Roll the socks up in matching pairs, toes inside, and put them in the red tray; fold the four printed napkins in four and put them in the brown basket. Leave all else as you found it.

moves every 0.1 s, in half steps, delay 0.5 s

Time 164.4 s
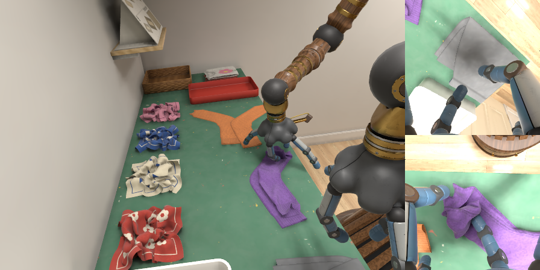C531 R554654455510599512437515424055t500435679i640500661m500510678r361500661e616569524 L555602328500600500600500497036t500528679i646500657m500473678r357500660e649544282

R504504504488500507500
R502504504494500504500
hold
hold
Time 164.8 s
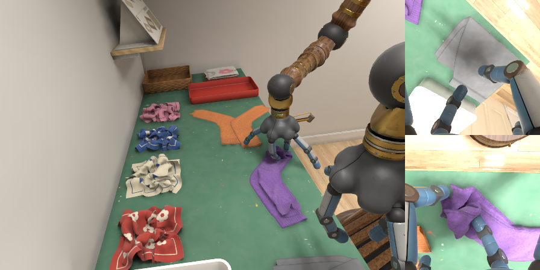C531 R554655455501600503436503423054t500435679i640500661m501508677r361500661e623569530 L555602328500600500600500497036t500528679i646500657m500473678r357500660e649544282

Rt500500501
Rt500514503
Rt500513503
hold
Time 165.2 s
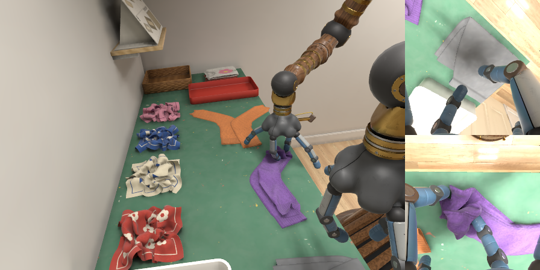C531 R554655456498600498436497423054t500435679i640500661m500509677r361500661e626568533 L555602328500600500600500497036t500528679i646500657m500473678r357500660e648544282

hold
R498508498
hold
hold
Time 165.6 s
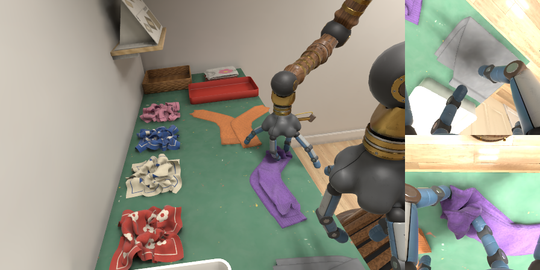C531 R555654456499600499436498424052t500439682i640500661m500511678r361500661e625568533 L555602328500600500600500497036t500528679i646500657m500473678r357500660e648544282

hold
hold
hold
Rt500522497m500492495
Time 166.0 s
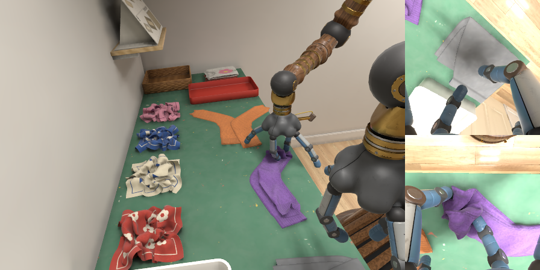C531 R555654456500600499436499424052t500440682i640500661m500511679r361500661e625568532 L555602328500600500600500497036t500528679i646500657m500473678r357500660e648544282

Rt500514502
hold
hold
hold
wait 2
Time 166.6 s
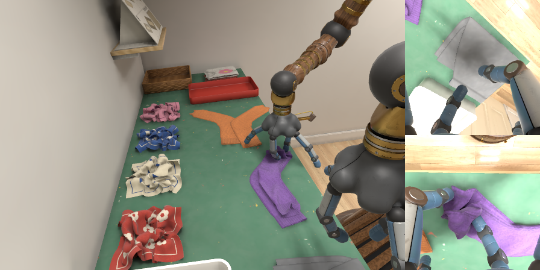C531 R554654456499600500436499424036t500450682i640500661m500506675r361500661e625568532 L555602328500600500600500497036t500528679i646500657m500473678r357500660e648544282

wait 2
R500506498
R500502498496500502500
R500496500
R500492500498500502500t500507500
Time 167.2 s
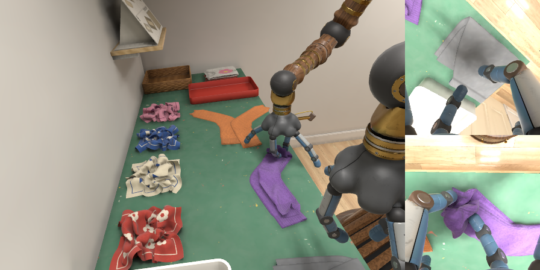C531 R554654456500600500436500423034t500450685i640500661m500504674r361500661e624568532 L555602328500600500600500497036t500528679i646500657m500473678r357500660e648544282

R500488502500500500500t500506500
R502486500502500498500
R498484498508500496500e485504479
R496482494512500491500e474506463
R496482492513500489500e464504460
R496480492515500489500e460502462
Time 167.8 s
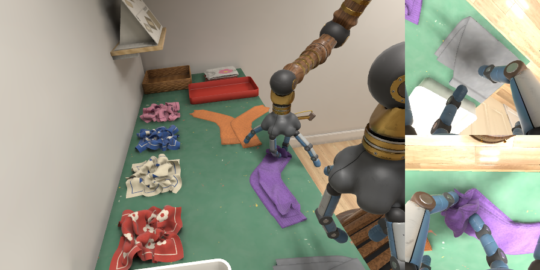C531 R554653455500600499436499423029t500456685i640500661m500504674r361500661e624568532 L555602328500600500600500497036t500528679i646500657m500473678r357500660e648544282

R494480494515500489500
R496482492513500489500
R500488496508500494500
hold
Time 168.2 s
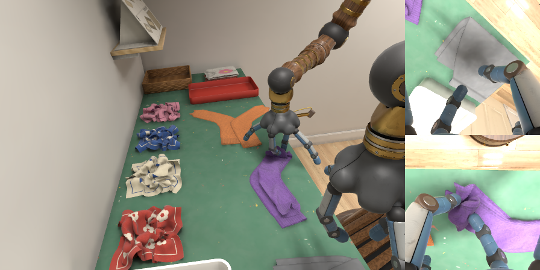C531 R553649455505600505436507424025t500459685i640500661m500504674r361500661e619569527 L555602328500600500600500497036t500528679i646500657m500473678r357500660e649544282

hold
hold
hold
hold
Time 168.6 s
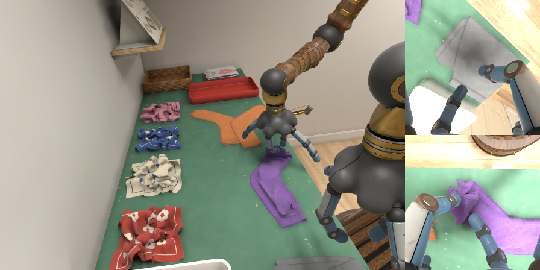C531 R552645453513598516437521425025t500459685i640500661m500504674r361500661e612568520 L555602328500600500600500497036t500528679i646500657m500473678r357500660e649544282

R504500508496500502500t500514497i505500497m500511504r494500497
R511500515492500506500t500515494i503500499m500522505r497500499
R515498519490500509500t500507495m500526504
R517498519490500507500t500493497i500500501m500525502r498500499
